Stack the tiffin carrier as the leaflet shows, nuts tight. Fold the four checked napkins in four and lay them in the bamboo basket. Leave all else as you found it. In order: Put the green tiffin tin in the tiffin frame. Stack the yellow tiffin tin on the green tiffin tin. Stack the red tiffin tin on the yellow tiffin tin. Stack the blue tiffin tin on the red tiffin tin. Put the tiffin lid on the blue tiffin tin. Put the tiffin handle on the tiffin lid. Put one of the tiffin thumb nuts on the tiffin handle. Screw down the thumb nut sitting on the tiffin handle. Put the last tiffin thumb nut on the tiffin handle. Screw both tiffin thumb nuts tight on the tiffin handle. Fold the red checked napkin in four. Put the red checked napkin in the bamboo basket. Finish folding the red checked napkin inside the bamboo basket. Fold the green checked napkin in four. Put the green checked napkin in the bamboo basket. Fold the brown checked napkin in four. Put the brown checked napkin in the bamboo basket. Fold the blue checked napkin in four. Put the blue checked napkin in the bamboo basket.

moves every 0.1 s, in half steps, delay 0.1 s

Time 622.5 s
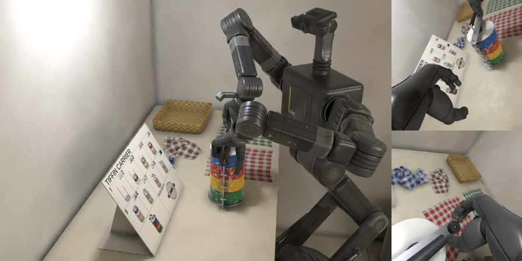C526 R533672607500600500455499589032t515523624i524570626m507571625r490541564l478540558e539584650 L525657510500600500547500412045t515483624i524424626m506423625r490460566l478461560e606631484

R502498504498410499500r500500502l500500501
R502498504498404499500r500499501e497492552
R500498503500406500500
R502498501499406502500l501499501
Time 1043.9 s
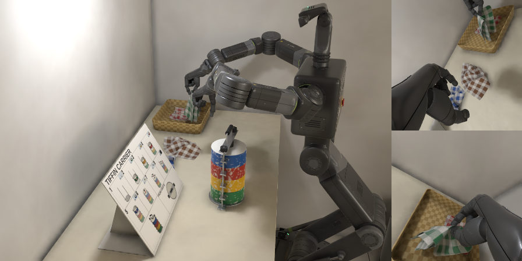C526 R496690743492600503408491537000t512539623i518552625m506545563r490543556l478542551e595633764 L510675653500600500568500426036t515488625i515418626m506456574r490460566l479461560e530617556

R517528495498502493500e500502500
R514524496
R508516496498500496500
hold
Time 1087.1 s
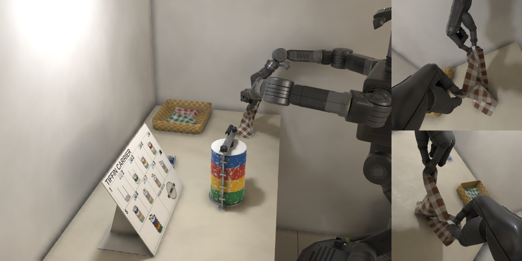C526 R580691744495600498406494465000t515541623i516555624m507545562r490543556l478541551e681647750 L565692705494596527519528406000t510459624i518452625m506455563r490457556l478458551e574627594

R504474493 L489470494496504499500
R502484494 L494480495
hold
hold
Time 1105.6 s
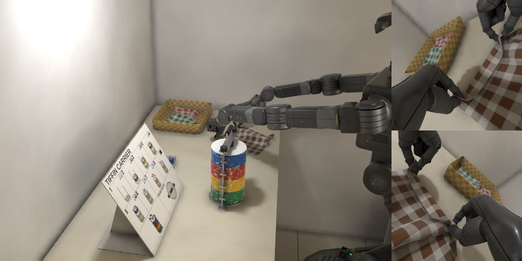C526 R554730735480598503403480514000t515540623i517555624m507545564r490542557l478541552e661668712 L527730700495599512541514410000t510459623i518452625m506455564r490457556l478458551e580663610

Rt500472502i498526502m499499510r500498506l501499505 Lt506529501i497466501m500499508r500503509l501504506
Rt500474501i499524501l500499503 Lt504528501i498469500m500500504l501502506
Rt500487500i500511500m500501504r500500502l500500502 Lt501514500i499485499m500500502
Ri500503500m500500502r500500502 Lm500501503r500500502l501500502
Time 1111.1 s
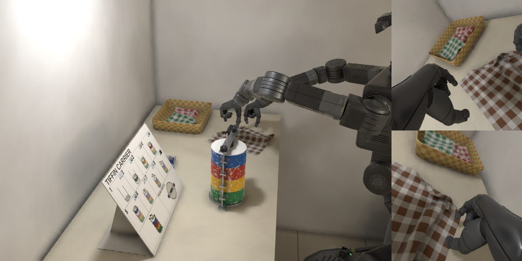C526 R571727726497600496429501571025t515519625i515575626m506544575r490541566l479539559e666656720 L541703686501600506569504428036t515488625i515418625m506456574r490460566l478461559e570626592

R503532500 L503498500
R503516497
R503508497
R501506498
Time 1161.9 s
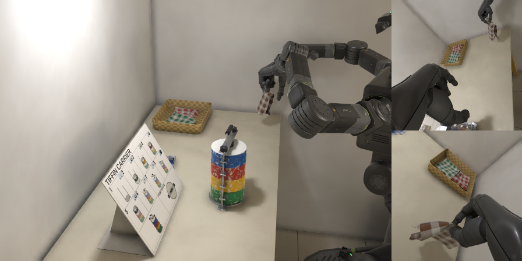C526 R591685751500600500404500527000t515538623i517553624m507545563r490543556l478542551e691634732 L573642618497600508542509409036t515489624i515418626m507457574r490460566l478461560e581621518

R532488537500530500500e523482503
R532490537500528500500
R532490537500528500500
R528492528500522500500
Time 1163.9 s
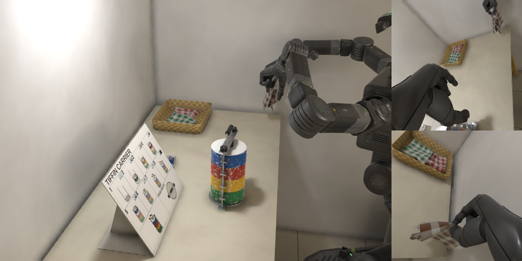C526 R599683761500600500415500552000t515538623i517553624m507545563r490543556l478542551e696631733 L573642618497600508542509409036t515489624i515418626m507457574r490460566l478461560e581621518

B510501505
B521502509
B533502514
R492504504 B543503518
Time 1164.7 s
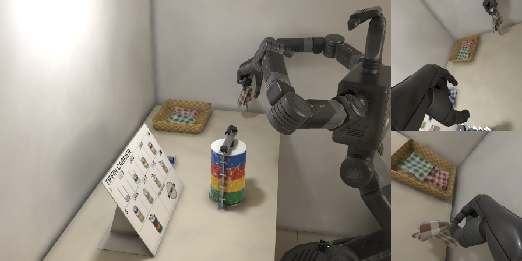C526 R559683769500600500410500544000t515538623i517553624m507545563r490543556l478542551e659631749 L546642624496600508550509414036t515489624i515418626m507457574r490460566l478461560e563621525

B561505526
B557504525
B554505523
B548504520
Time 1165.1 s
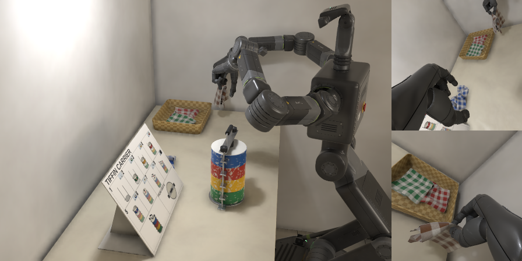C526 R526683772500600500407501537000t515538623i517553624m507545563r490543556l478542551e627631760 L524642627495600507556509418036t515489624i515418626m507457574r490460566l478461560e548621529

B539503516
B531502513
B520501509
B510501505
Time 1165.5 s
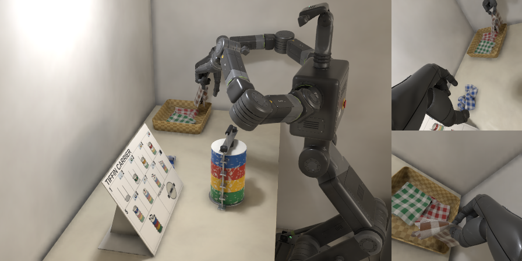C526 R508683773500600500406500534000t515538623i517553624m507545563r490543556l478542551e610631765 L511642628495600507559509420036t515489624i515418626m507457574r490460566l478461560e540621531

hold
hold
hold
hold
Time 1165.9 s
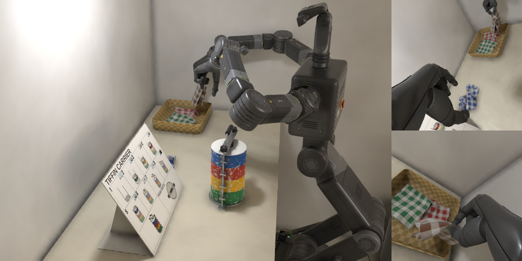C526 R508682773500600500406500534000t515538623i517553624m507545563r490543556l478542551e609631765 L512641627495600507559509420036t515489624i515418626m507457574r490460566l478461560e540621531

hold
hold
hold
hold
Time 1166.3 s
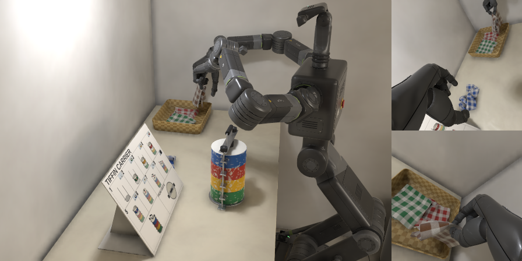C526 R507683773500600500406500534000t515538623i517553624m507545563r490543556l478542551e608631765 L511642628495600507559509420036t515489624i515418626m507457574r490460566l478461560e539621531

hold
hold
hold
hold
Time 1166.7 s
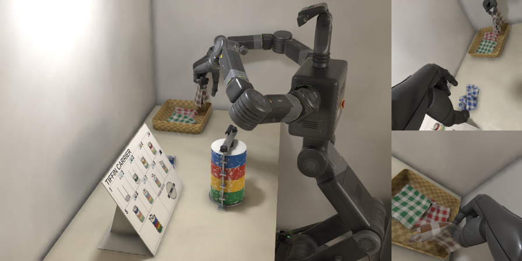C526 R507683773500600500406500534000t515538623i517553624m507545563r490543556l478542551e609631765 L511642628495600507559509420036t515489624i515418626m507457574r490460566l478461560e539621531

hold
hold
hold
hold
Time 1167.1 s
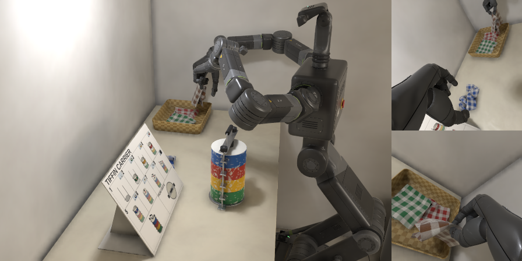C526 R507683773500600500406500534000t515538623i517553624m507545563r490543556l478542551e609631765 L511642628495600507559509420036t515489624i515418626m507457574r490460566l478461560e539621531

hold
hold
hold
hold
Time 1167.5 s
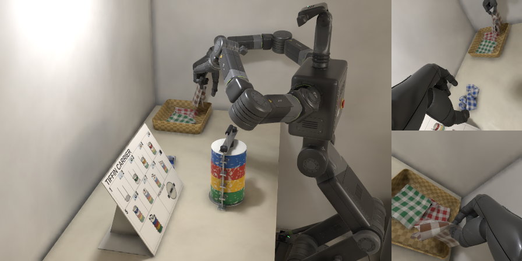C526 R507683773500600500406500534000t515538623i517553624m507545563r490543556l478542551e609631765 L511642628495600507559509420036t515489624i515418626m507457574r490460566l478461560e539621531

hold
hold
hold
hold
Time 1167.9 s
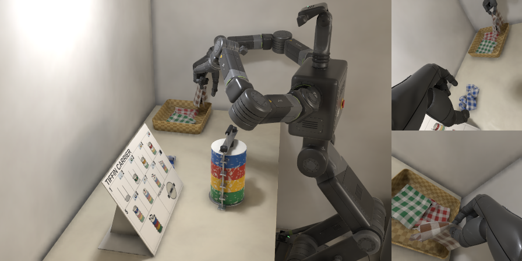C526 R507683773500600500406500534000t515538623i517553624m507545563r490543556l478542551e609631765 L511642628495600507559509420036t515489624i515418626m507457574r490460566l478461560e539621531

hold
hold
hold
hold
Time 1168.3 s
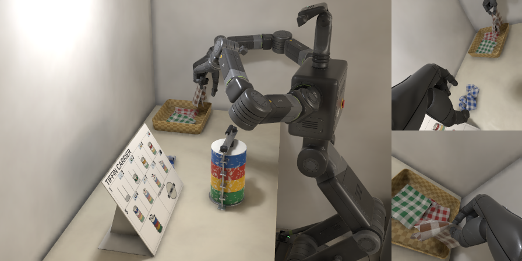C526 R507683773500600500406500534000t515538623i517553624m507545563r490543556l478542551e609631765 L511642628495600507559509420036t515489624i515418626m507457574r490460566l478461560e539621531

hold
hold
hold
hold
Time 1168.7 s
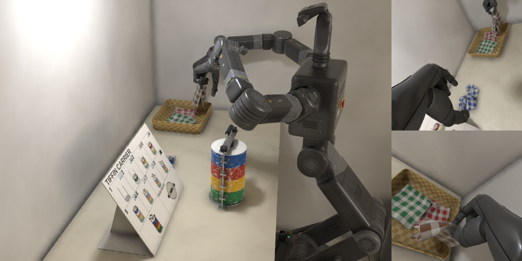C526 R507683773500600500406500534000t515538623i517553624m507545563r490543556l478542551e609631765 L511642628495600507559509420036t515489624i515418626m507457574r490460566l478461560e539621531

hold
hold
hold
R500506497
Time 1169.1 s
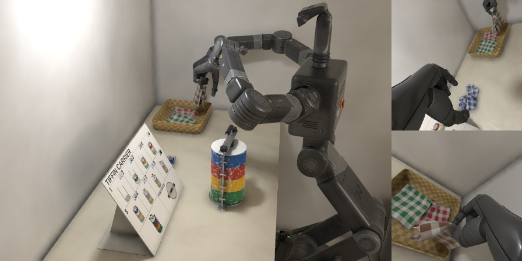C526 R507683773500600500406500534000t515538623i517553624m507545563r490543556l478542551e609631765 L511642628495600507559509420036t515489624i515418626m507457574r490460566l478461560e539621531

R497516495
R491530492502500501500
R488534493500500503500
R485538493500500503500
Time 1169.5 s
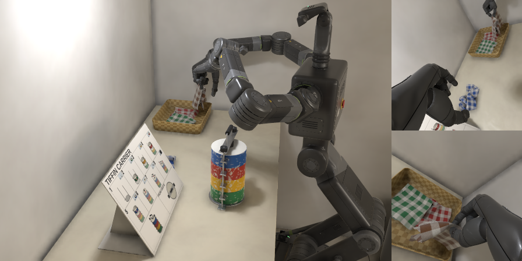C526 R505688772500600500406500534000t515538623i517553624m507545563r490543556l478542551e607633765 L511642628495600507559509420036t515489624i515418626m507457574r490460566l478461560e539621531

R484536495502502504500
R483536496
R482536500502502504500
R478534505500502503500
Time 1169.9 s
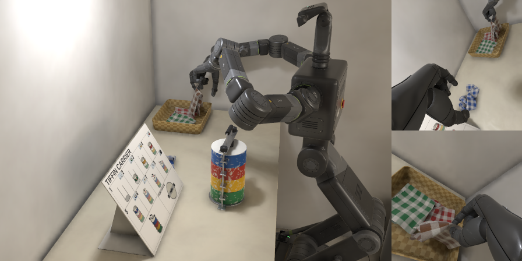C526 R501696771498600501406498534000t515538623i517553624m507545563r490543556l478542551e603637763 L511642628495600507559509420036t515489624i515418626m507457574r490460566l478461560e539621531

R475532505500502503500
R474528507500502503500
R472526508502502504500
R470524509503500505500
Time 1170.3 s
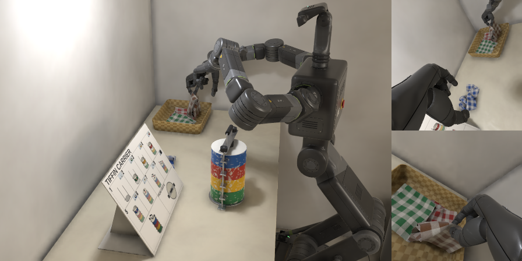C526 R496702773496600501407496536000t515538623i517553624m507545563r490543556l478542551e598641761 L511642628495600507559509420036t515489624i515418626m507457574r490460566l478461560e539621531

R469522506503500505500e467514481
R475518505502500504500
R481510505
R490504502
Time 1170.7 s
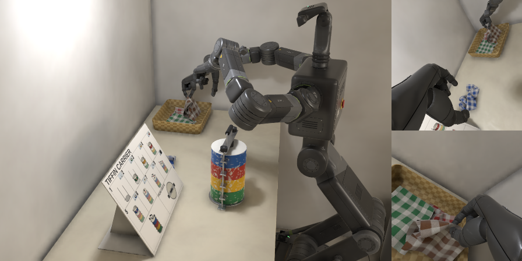C526 R490706774494600502407493535000t515538623i517553624m507545563r490543556l478542551e593644757 L511642628495600507559509420036t515489624i515418626m507457574r490460566l478461560e539621531

hold
hold
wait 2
R496500502502504501500
R487504503500510503500
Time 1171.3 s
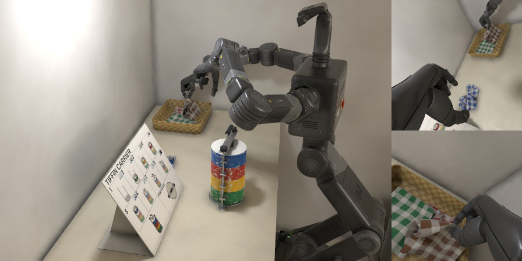C526 R490706774493600503407493536000t515538623i517553624m507545563r490543556l478542551e592644757 L511642628495600507559509420036t515489624i515418626m507457574r490460566l478461560e539621531

R482508503500516503500
R478512505500522503500
R478514505503524503500
R479516504503524503500
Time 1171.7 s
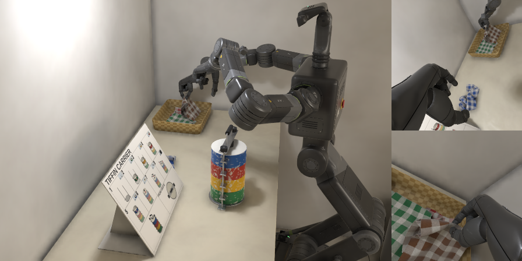C526 R485708775492600504412491546000t515538623i517553624m507545563r490543556l478542551e587646752 L511642628495600507559509420036t515489624i515418626m507457574r490460566l478461560e539621531

R482516503502522504500
R485516503502522504500
R489512504503518503500
R492506504503514503500
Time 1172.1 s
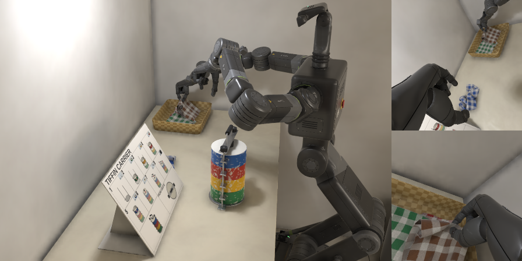C526 R481712776491599506420489559000t515538623i517553624m507545563r490543556l478542551e581648747 L511642627495600507559509420036t515489624i515418626m507457574r490460566l478461560e539621531

hold
R500500500
hold
hold
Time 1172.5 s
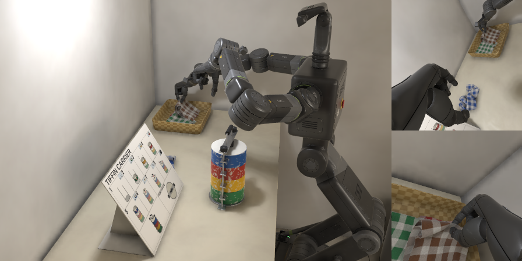C526 R480713776490599508423488562000t515538623i517553624m507545563r490543556l478542551e580649746 L511642627495600507559509420036t515489624i515418626m507457574r490460566l478461560e539621531

hold
hold
R504498501
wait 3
R499504502499502502500
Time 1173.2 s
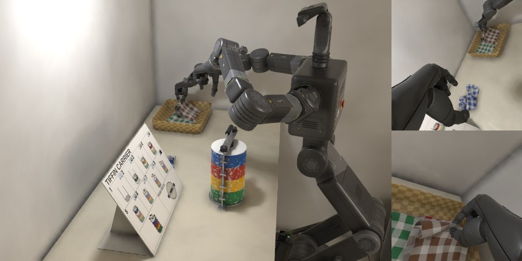C526 R481713776490599508423488562000t515538623i517553624m507545563r490543556l478542551e580649746 L511642627495600507559509420036t515489624i515418626m507457574r490460566l478461560e539621531

R492510504499506504500
R486518504498508506500
R485520506498510509500
R486524504498510509500
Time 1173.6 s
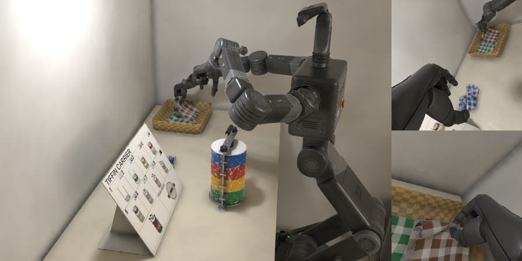C526 R478716777487599507426486566000t515538623i517553624m507545563r490543556l478542551e578652742 L511642627495600507559509420036t515489624i515418626m507457574r490460566l478461560e539621531

R489526504500508510500
R490528502500506510500
R493528502500506510500
R496524502500504510500
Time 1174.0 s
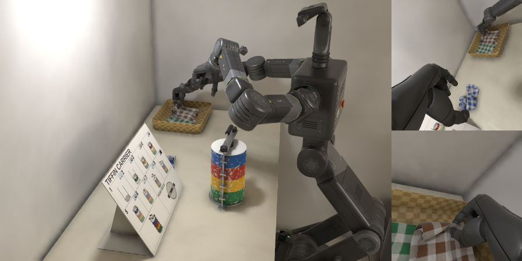C526 R475722778482598507431482570000t515538623i517553624m507545563r490543556l478542551e575658738 L511642627495600507559509420036t515489624i515418626m507457574r490460566l478461560e539621531

R499518502499502507500
hold
hold
hold
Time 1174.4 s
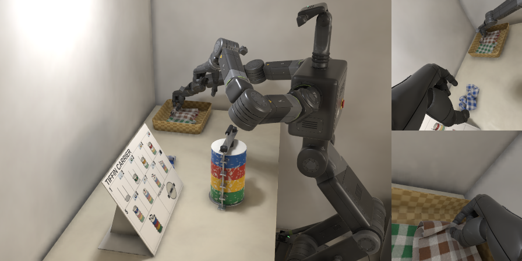C526 R475724778479597507432480570000t515538623i517553624m507545563r490543556l478542551e575660737 L511642627495600507559509420036t515489624i515418626m507457574r490460566l478461560e539621531

hold
Rt501500500i500501500m500500502r500499502l501499501
Rt500488501i498514501m500499504r500498507l501498505
Rt500480501i498522501m500499509r500498506
Rt500480501i498521501m500499506
Rr500500502l500500502
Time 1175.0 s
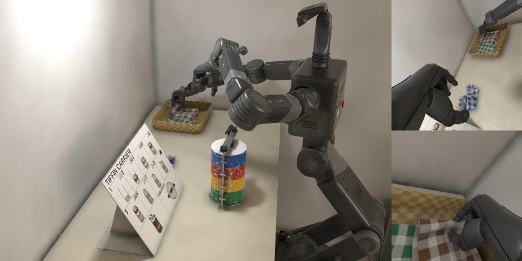C526 R475724778479597507432480570021t515522624i515572626m507544570r490541562l478540556e575660737 L511642627495600507559509420036t515489624i515418626m507457574r490460566l478461560e539621531

Rm500500504r500500502l500500502
Rr500500502
Rr500500502l500500502
Rr500500502
